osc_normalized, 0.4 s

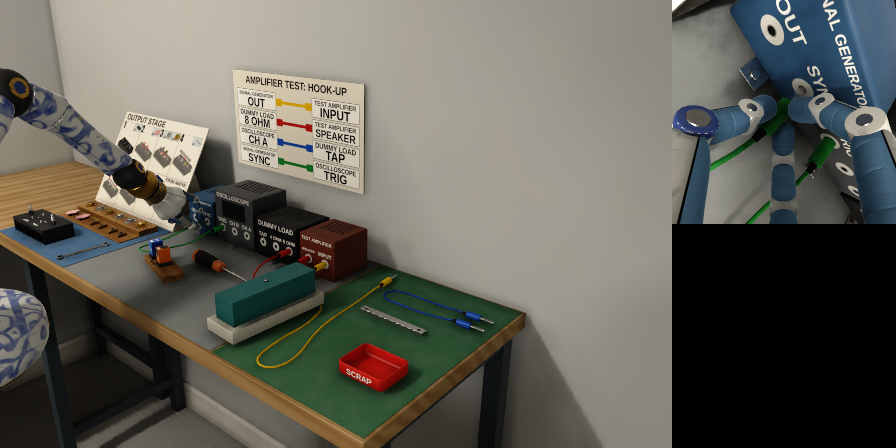R 654 322 51, 69 23 -69, 60 -72 36, 12, tips 0 -15 146, 11 6 145, -14 7 146. Base. Camera 110 -1204 631, 51 79 -35, 84 -55 -1

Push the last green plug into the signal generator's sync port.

[-0.023, -0.002, -0.085, 0.045, -0.128, -0.034, 0.82, 0.000, -0.020, 0.007, 0.000, 0.000, 0.000, -0.023, 0.019, 0.008, 0.000, 0.000, 0.000]
